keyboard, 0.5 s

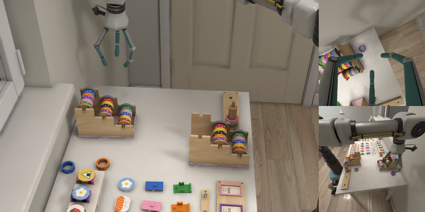R -173 942 1384, -8 100 3, 87 6 48, 65, tips 0 -39 199, 34 20 199, -34 20 199. Base. Camera 1115, -1 64 77, 100 2 0

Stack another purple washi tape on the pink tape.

> f1 w1 B 33 48 0.0
